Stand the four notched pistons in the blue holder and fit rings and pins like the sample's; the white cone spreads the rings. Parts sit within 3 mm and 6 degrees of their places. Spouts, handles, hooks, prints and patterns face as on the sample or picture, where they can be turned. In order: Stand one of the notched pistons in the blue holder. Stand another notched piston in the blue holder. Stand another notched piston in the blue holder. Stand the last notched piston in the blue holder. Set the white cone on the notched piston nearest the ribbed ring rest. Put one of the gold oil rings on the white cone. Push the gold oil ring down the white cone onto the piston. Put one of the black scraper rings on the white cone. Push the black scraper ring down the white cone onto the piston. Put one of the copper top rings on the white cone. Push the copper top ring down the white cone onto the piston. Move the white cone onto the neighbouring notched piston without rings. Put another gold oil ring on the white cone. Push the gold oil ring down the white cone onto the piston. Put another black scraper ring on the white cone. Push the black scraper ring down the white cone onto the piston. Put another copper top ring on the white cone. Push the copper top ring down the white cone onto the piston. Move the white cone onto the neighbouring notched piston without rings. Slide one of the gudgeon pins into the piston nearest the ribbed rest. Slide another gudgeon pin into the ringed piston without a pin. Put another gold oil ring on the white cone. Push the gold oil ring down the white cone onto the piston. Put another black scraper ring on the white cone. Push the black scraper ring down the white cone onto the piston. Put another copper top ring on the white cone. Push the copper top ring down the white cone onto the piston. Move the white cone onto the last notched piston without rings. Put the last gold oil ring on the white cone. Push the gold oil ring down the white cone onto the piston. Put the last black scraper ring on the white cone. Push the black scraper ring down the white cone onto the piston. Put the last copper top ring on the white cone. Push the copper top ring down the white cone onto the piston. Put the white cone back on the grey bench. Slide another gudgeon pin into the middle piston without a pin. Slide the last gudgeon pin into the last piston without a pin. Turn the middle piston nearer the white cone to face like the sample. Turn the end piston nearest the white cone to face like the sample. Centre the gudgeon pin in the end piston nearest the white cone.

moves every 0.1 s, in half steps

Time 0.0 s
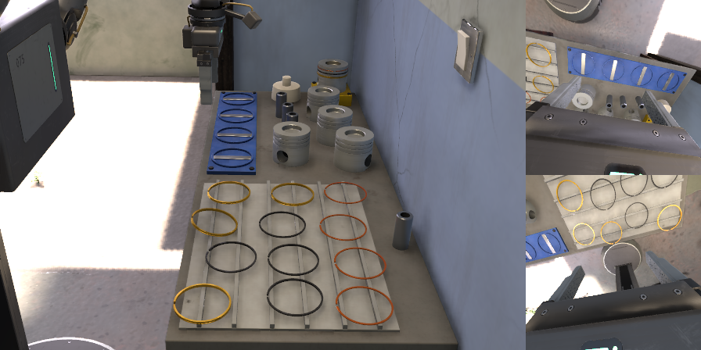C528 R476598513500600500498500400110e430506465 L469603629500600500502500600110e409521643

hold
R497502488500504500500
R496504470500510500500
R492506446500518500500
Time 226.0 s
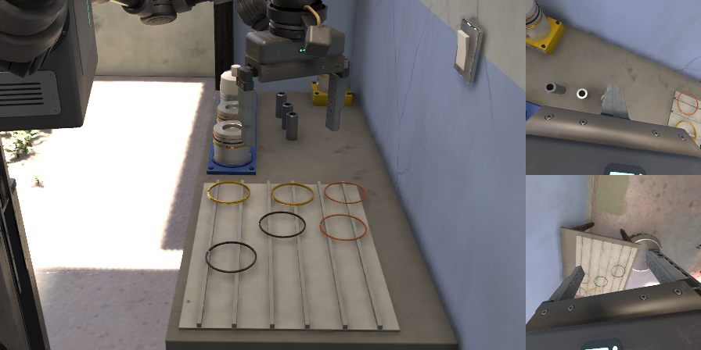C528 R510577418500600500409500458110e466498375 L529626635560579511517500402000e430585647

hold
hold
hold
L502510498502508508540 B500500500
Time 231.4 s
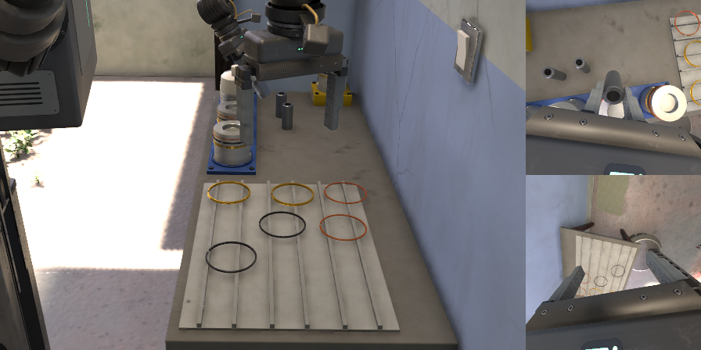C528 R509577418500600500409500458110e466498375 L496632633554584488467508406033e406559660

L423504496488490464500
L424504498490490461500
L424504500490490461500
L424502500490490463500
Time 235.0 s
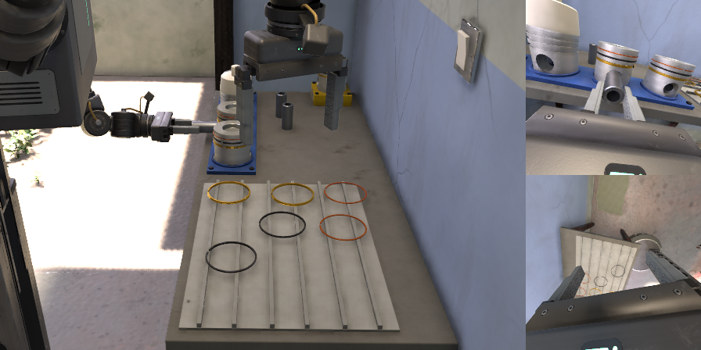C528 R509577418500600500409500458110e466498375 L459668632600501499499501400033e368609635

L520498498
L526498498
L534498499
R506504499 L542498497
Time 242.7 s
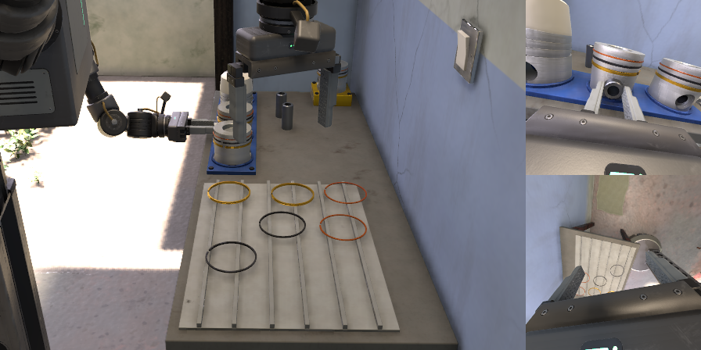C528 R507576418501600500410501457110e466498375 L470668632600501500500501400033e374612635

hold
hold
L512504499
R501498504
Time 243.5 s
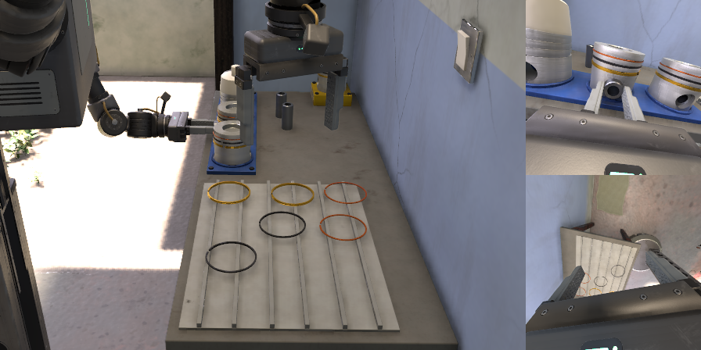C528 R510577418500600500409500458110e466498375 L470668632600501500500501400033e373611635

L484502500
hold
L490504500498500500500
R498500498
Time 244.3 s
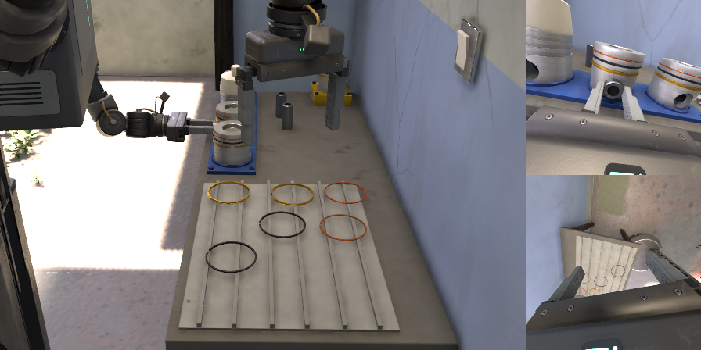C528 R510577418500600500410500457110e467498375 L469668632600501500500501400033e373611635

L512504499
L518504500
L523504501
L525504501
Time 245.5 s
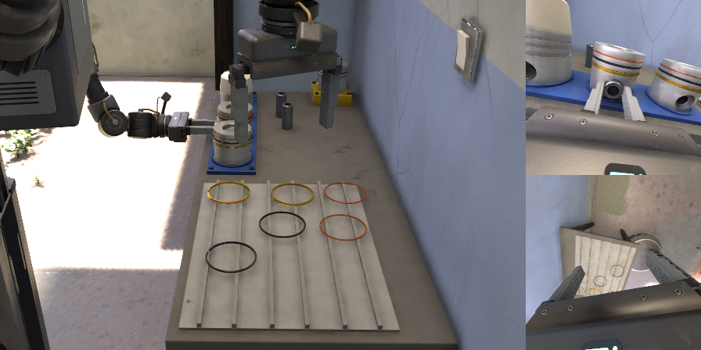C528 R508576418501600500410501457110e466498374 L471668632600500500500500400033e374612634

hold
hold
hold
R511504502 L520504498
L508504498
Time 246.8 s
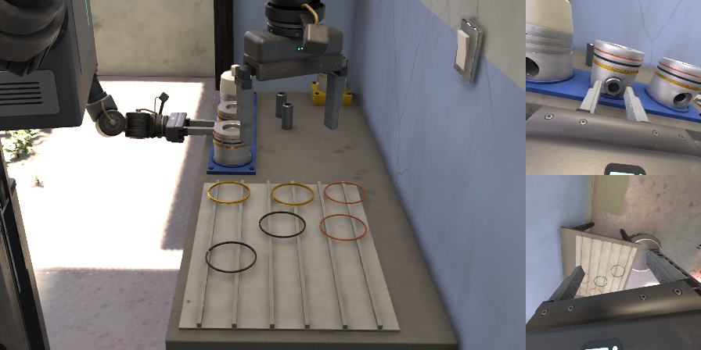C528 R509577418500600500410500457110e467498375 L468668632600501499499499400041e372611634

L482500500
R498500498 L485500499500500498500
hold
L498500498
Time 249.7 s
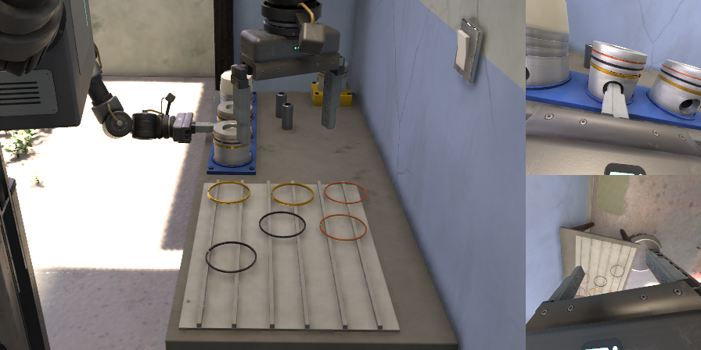C528 R509577418500600500409500458110e466498374 L474668632600500499499499400000e375613634

L457460499
R498498500 L453430502
R497498503 L472406504
L496396499500500500500
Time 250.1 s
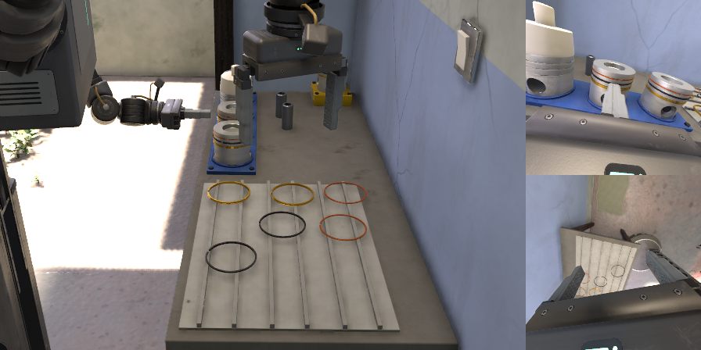C528 R509577418500600500409500458110e467498375 L466655632600501500500499400000e369600642

L512394489500502502500
L524408470504508507540
R499500496 L539430442507514513540
L550462419508520517540
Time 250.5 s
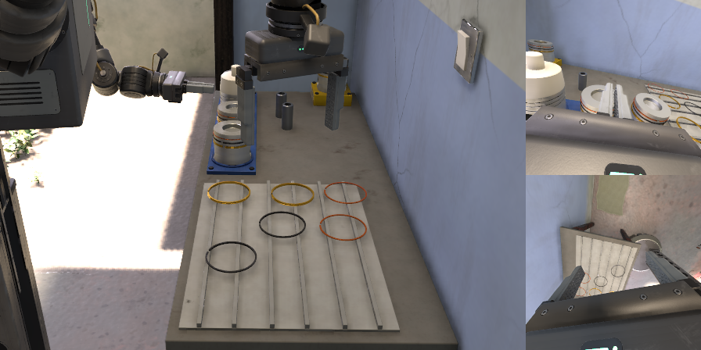C528 R509577418500600500410500457110e467498375 L471636626600507495495502400012e372582652

L556496410508522519540
L557518406509524521540
L559530405509524523540
L559532405509524525540e548534494
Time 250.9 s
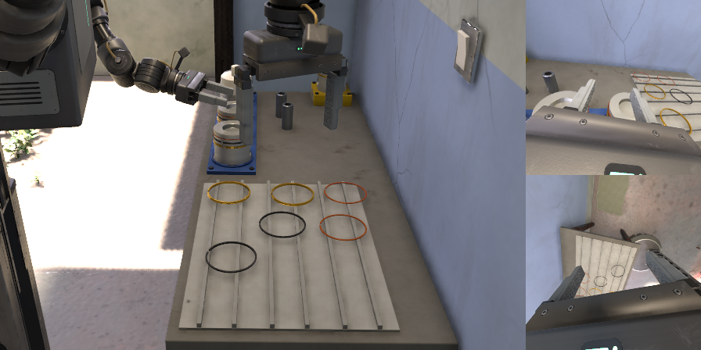C528 R509577418500600500410500457110e466498375 L481637609596520482481505402062e379585653

L557530404509526525540
L555530406509526525500
L555532406509524525500
L555532406509524525500
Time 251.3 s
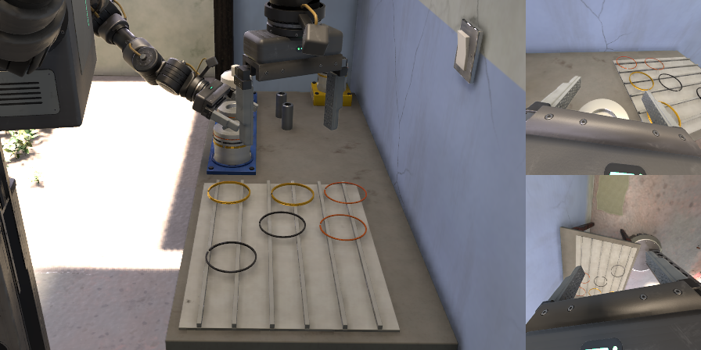C528 R509577418500600500410500457110e467498375 L493643589587537468463507407109e391594650

L556532408509524525500
L556530408511524524500
L556530408511524524500
L555528406509524523500
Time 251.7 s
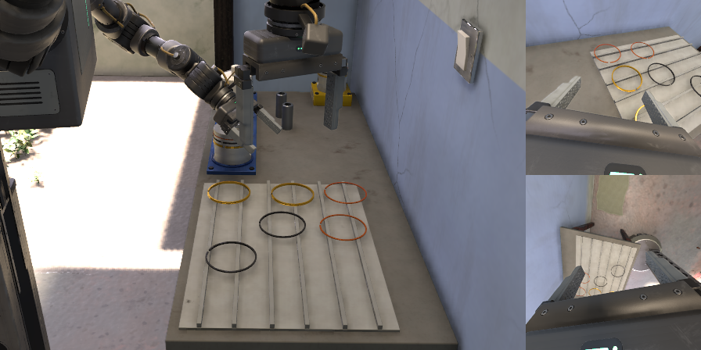C528 R509577418500600500410500457110e466498375 L506649569573554457446506416109e413603642

L552528409509524523500
L549530416509522523500
L543536425509518521500
L531540444505514515500
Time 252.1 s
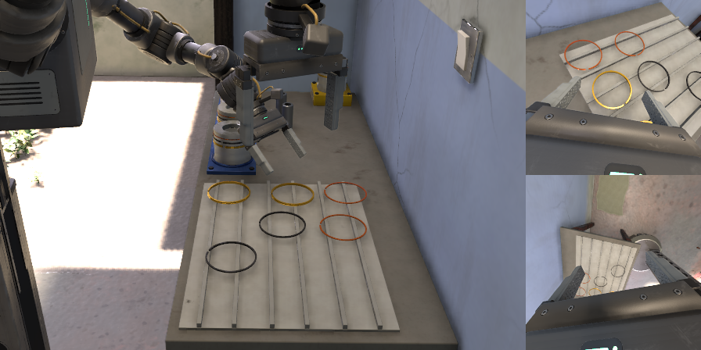C528 R509577418500600500410500457110e466498375 L518657549553568450432500427109e437606629

L516540470504508507500
L502530491
hold
L498502502
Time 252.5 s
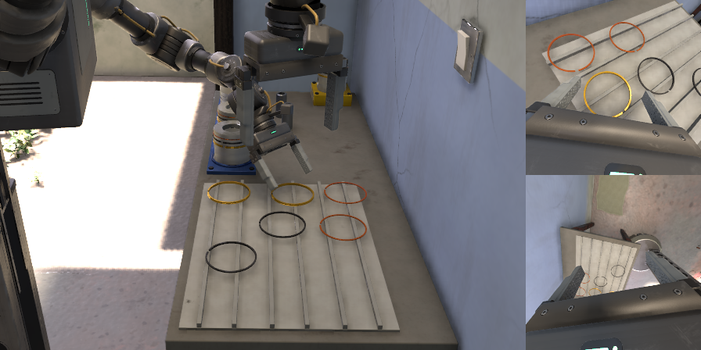C528 R509577418500600500410500457110e467498375 L520663545549571449429499430109e441608624

hold
hold
L504512499
L506524499
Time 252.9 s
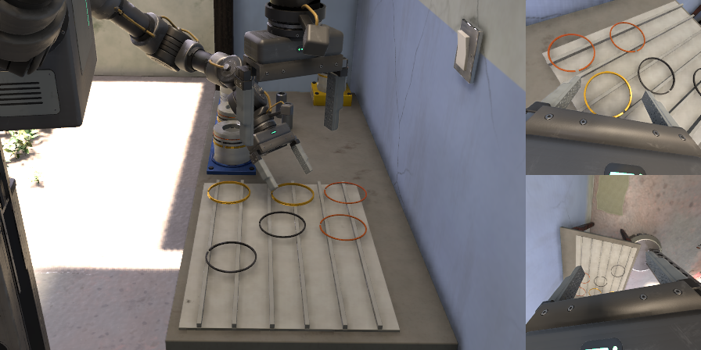C528 R509577418500600500410500457110e467498375 L520663545549571449429499430109e441609624

L506534499
L506536499
L503534497502500500500
L502526500
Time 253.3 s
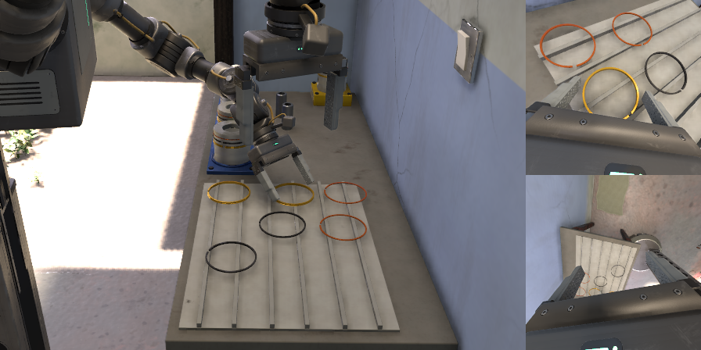C528 R509577418500600500410500457110e466498375 L522671545549571450429499430109e441611621

hold
hold
hold
L500500500500500500490
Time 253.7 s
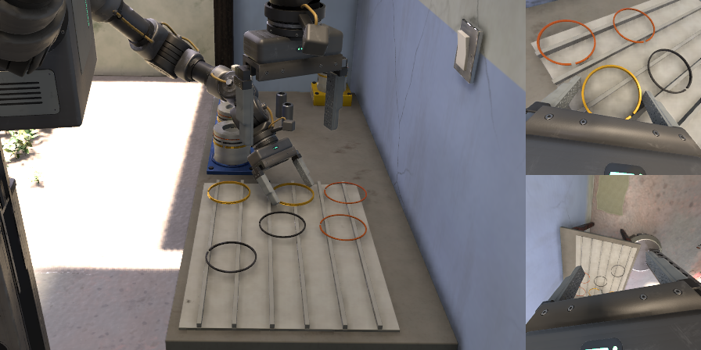C528 R509577418500600500410500457110e466498375 L522673545550571450429500430109e441612621

hold
hold
hold
L500500500500500500497
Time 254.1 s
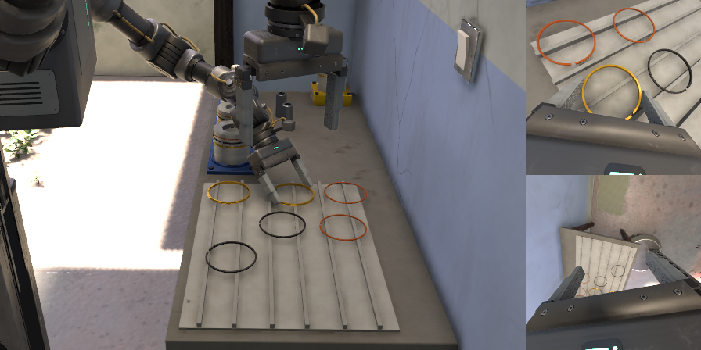C528 R509577418500600500410500457110e466498375 L522673545549571450429500430099e441612621

hold
L500500500500500500490
L500500500500500500490
L500500500500500500504
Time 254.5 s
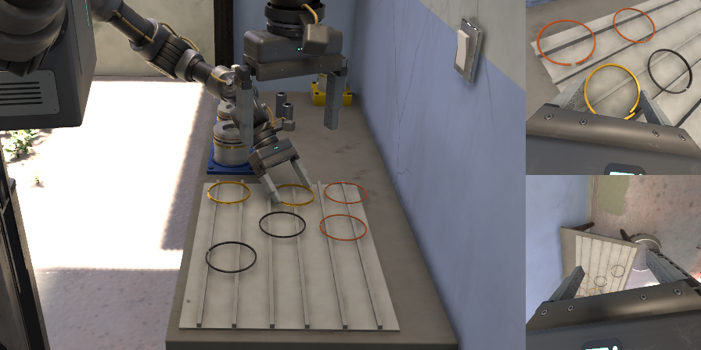C528 R509577418500600500410500457110e467498375 L522673545549571450429500430094e441612620

hold
hold
L500478502
L499454504
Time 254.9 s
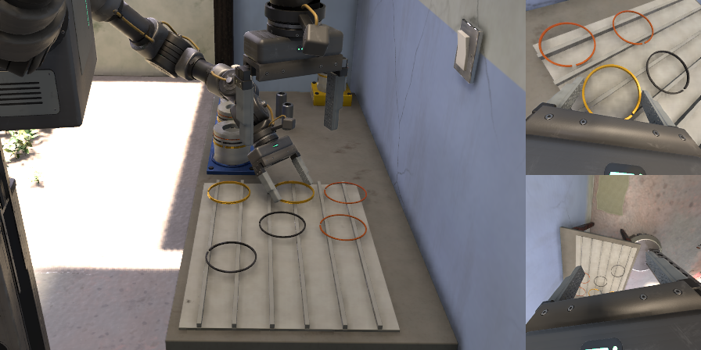C528 R509577418500600500410500457110e466498375 L522672545549571450429500430100e441611621

L494428520
L488416537500498500500
L483420561
L475438583500498500500
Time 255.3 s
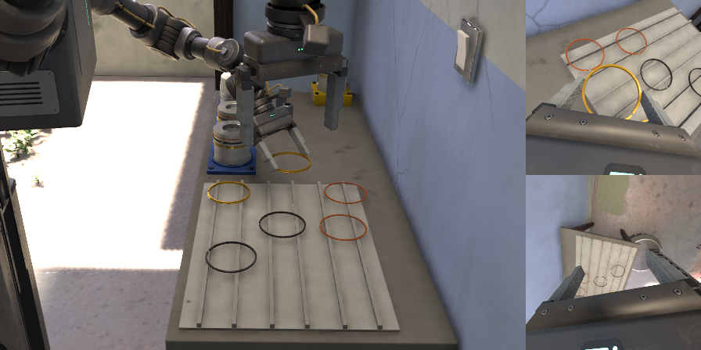C528 R509577418500600500410500457110e467498375 L519654555550571451430500429100e440603630

L472454598500496500500
L471466603
L469474603498498500500
L469474603500496500500
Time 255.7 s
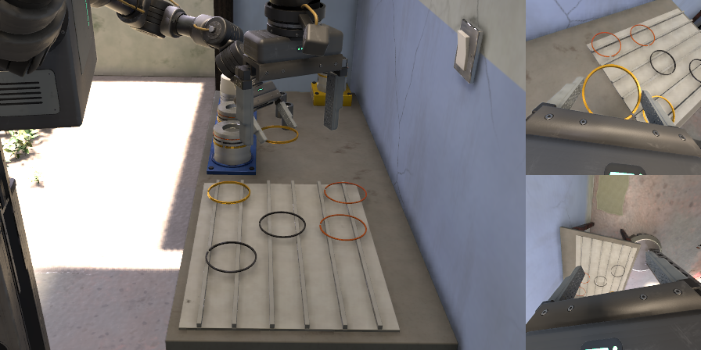C528 R509577418500600500410500457110e467498375 L512647576552571452432500427100e427593644

L470472605500496500500
L470472605500496500500
L469474603500496500500
L470472605500496500500
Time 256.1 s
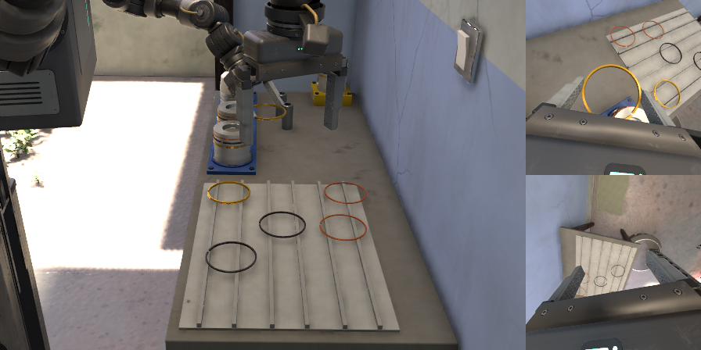C528 R509577418500600500410500457110e466498375 L505641599553571454434500425100e414582654

L470474605
L470474605500496500500
L469474603
L470472605500496500500
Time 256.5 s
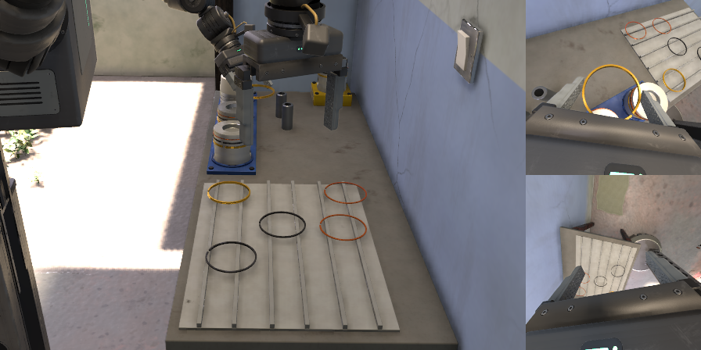C528 R509577418500600500410500457110e466498375 L499636618554571455436500423100e402570659

L472472604500496500500
L470472605500496500500
L469474603500496500500
L469474603500496500500
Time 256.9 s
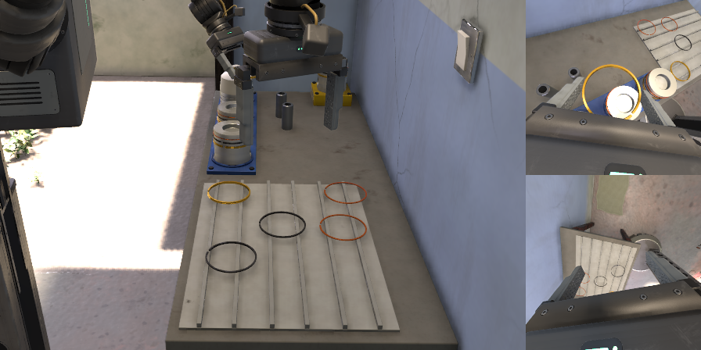C528 R509577418500600500410500457110e466498375 L492629643556571456438500421100e394561660

L470474605500496500500
L472480604500496500500
L475508589500496500500
L480536570
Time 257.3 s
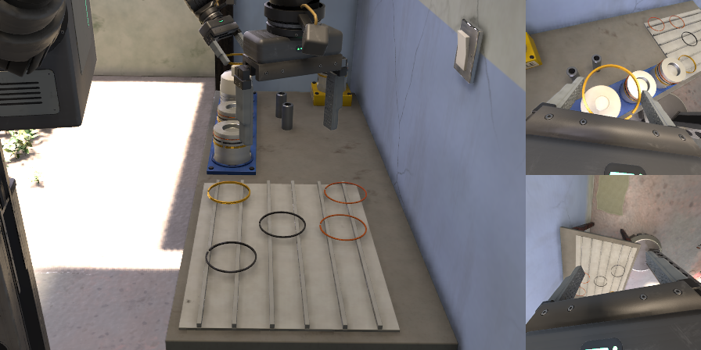C528 R509577418500600500410500457110e466498375 L485628663557570458440500420100e393558661

L489548543
L496542517
L498526502
hold
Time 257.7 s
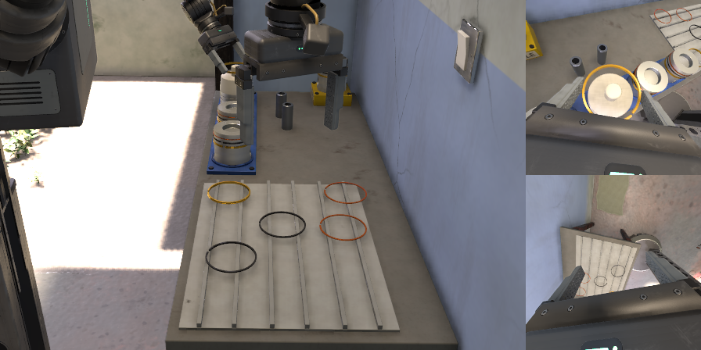C528 R509577418500600500410500457110e466498375 L484635668557570457440500420100e396563660

hold
hold
L502510500500498502500
L502524500
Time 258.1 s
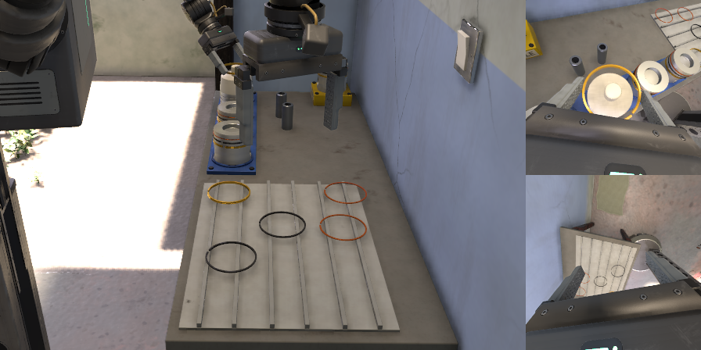C528 R509577418500600500410500457110e467498375 L484637667557571458441499419100e396563660

L502534500
L500536500
L500534500
L498528500502500500507
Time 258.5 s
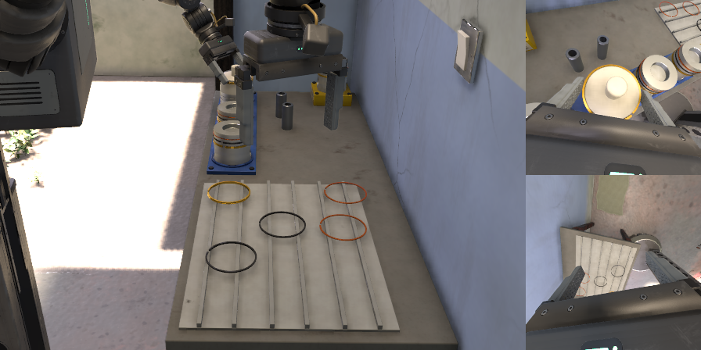C528 R509577418500600500410500457110e467498375 L484643667557571458441499419100e398567659

L500516500
hold
hold
L500498500500498498500
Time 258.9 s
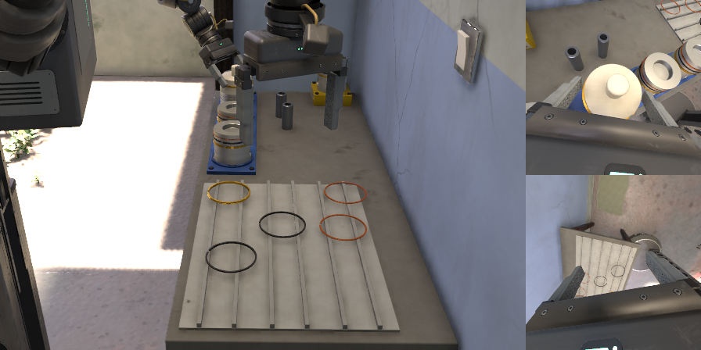C528 R509577418500600500410500457110e466498375 L485645667557571459441500419107e398568659

L500494500497492497500
L500486500494484493500
L500484500494482491500
L502484500496484493500
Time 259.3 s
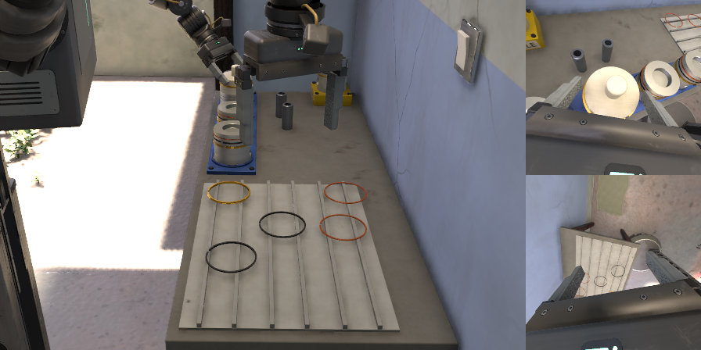C528 R509577418500600500410500457110e467498375 L485643667564567463450500413107e393566660

L502490500497490495500
L502496500
hold
L502500500500500500489
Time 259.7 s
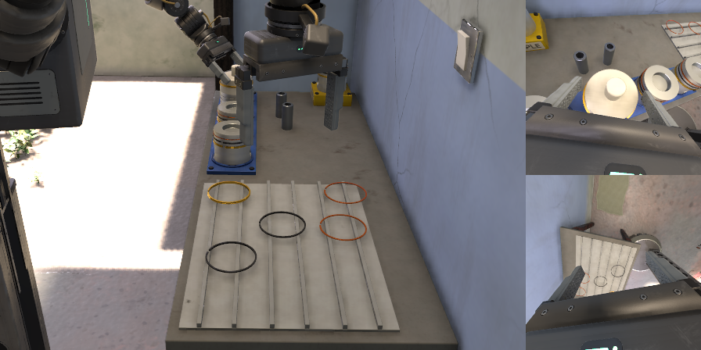C528 R509577418500600500410500457110e466498375 L485642667566566464453500412107e390564660

L500500500
hold
hold
L500502500
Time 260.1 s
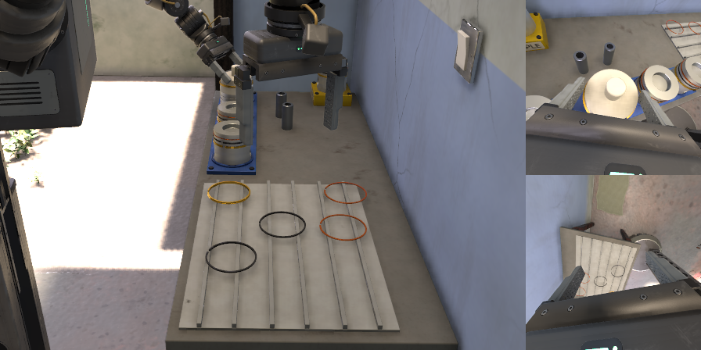C528 R509577418500600500410500457110e466498375 L485642667566566464453500412096e391564660

L500516500
L500532500500500500503
L500540500
L498544500
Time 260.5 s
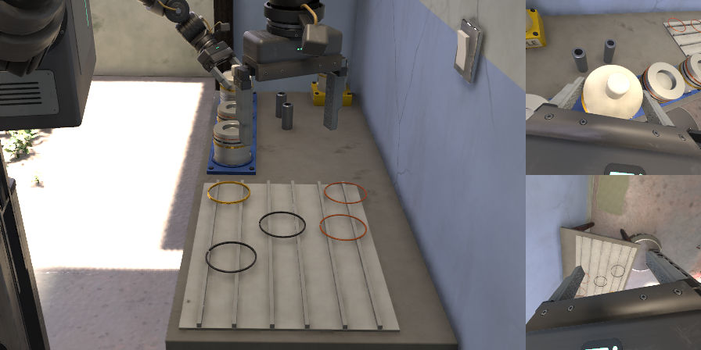C528 R509577418500600500410500457110e467498375 L485646667567565464452500412097e392568659

L496552501
L496562499
L498560500
L498550500
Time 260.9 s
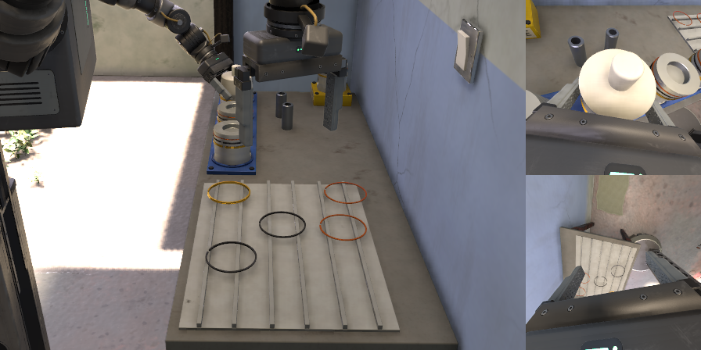C528 R509577418500600500410500457110e467498374 L485656667567564464452500412099e394574658

L498540500
L498532500
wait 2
L498516500
hold
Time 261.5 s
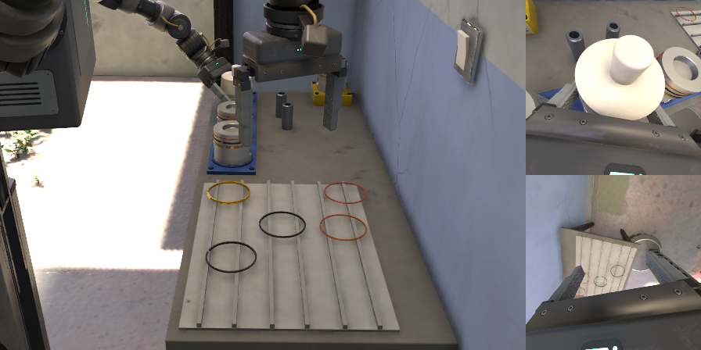C528 R509577418500600500410500457110e467498375 L485659667568565464453501412099e396576657

L498516500499498504510
hold
hold
hold
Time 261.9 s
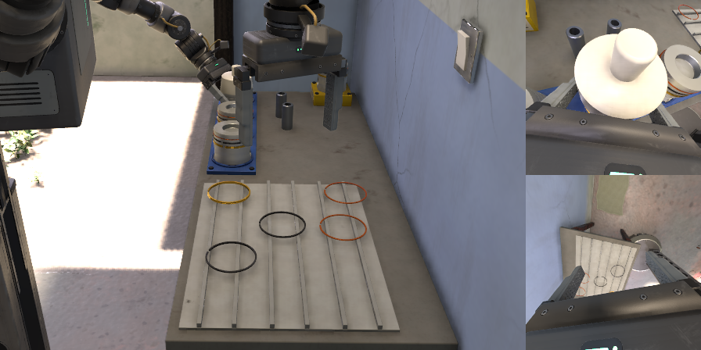C528 R509577418500600500410500457110e467498375 L484660668567565465453501412109e395577657

L502504498
L503484497
L503458495
L501426496500502500500
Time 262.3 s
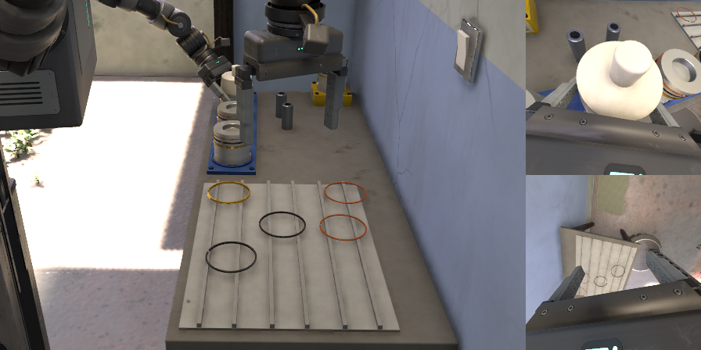C528 R509577418500600500410500457110e466498375 L485656667567566465453500412109e394574658

L497404488500504500500
L499398467502510502500
L499408441502518502500
L502440414502526502500
